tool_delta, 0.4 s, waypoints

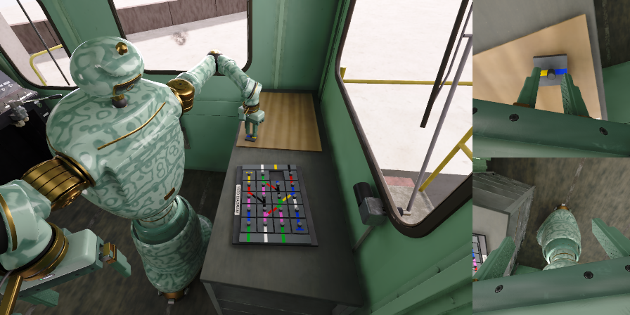R -279 412 124, 0 100 1, -93 1 -37, 110. L 38 618 808, 0 100 -1, -76 1 65, 30. Base. Camera 662, -3 69 72, 100 5 0

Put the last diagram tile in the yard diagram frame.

R500500500 L499500512500500500500 B500500500
